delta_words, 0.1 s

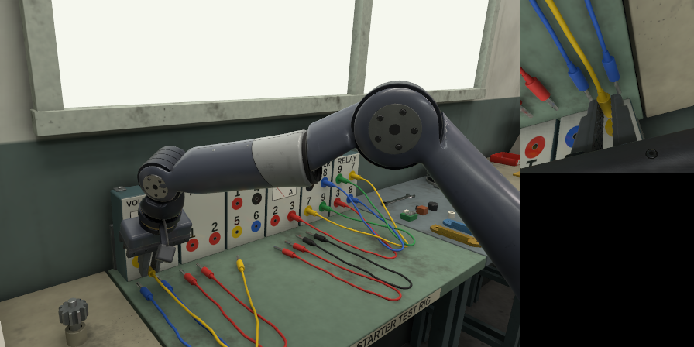R -196 375 648, -26 91 33, -79 -1 -61, 12. Base. Camera 423, 1 28 96, 100 -3 0

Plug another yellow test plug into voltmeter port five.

R left 6 away 9 tipaway 0 close 12 B500500500
